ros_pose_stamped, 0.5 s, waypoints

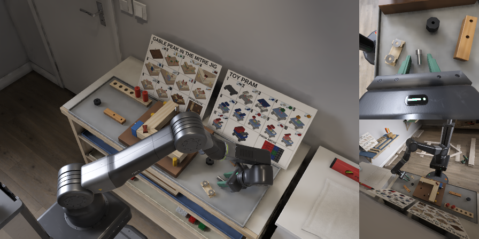R 508 -340 24, 0 65 -76, 100 -1 0, 42. Base. Camera -173 -611 1226, 53 39 -75, 59 -80 0
pose: {position: {x: 0.5080, y: -0.3405, z: 0.0241}, orientation: {x: -0.667, y: -0.660, z: -0.245, w: 0.244}}
gripper: {position: 0.0423}
base: {forward: 0.0000, left: 0.0000, turn_left: 0.000}

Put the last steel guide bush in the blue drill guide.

pose: {position: {x: 0.5083, y: -0.3154, z: 0.0243}, orientation: {x: -0.710, y: -0.702, z: -0.035, w: 0.035}}
base: {forward: 0.0000, left: -0.0001, turn_left: 0.000}
